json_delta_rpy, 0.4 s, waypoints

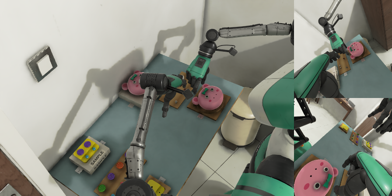R 458 -256 98, -1 6 -100, 0 100 6, 36, tips 14 11 125, 15 80 125, 7 44 74, -10 40 66, -22 40 59. L 455 -51 224, 0 0 -100, -11 99 0, 96, tips 15 28 114, 21 -121 114, 4 -123 115, -13 -122 111, -28 -117 92. Base. Camera 106 513 1044, 41 -49 -77, -82 -57 -7

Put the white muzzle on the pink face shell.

{"right": {"position": {"x": 131.8, "y": -68.8, "z": -39.1}, "rotation": {"roll": -1.1, "pitch": -0.2, "yaw": 0.6}, "grip": 0.36, "thumb": {"thumb_x": 1.1, "thumb_y": 1.7, "thumb_z": 0.0}, "index": {"index_x": 0.0, "index_y": 0.2, "index_z": 0.0}, "middle": {"middle_x": 0.0, "middle_y": 0.0, "middle_z": -0.8}, "ring": {"ring_x": -0.1, "ring_y": 0.1, "ring_z": -0.6}, "little": {"little_x": 0.2, "little_y": 0.0, "little_z": 0.1}}, "left": {"position": {"x": -0.1, "y": 0.5, "z": -0.2}, "thumb": {"thumb_x": -0.1, "thumb_y": 0.1, "thumb_z": -0.1}, "middle": {"middle_x": 0.0, "middle_y": 0.0, "middle_z": -0.1}, "ring": {"ring_x": 0.1, "ring_y": 0.2, "ring_z": 0.1}, "little": {"little_x": -0.2, "little_y": -1.1, "little_z": -0.9}}, "base": {"forward": -0.2, "left": 0.0, "turn_left": 0.0}}
